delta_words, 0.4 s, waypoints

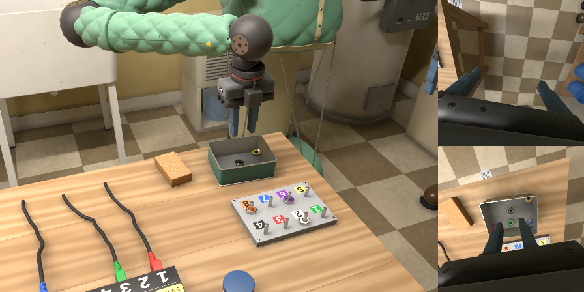R 75 551 826, 0 100 0, 92 0 39, 31. L 513 435 845, 0 100 0, 97 0 26, 110. Camera 655, 2 59 81, 100 -4 0

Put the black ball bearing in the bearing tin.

R right 1 up 48 tipaway 0 L right 0 tipaway 0
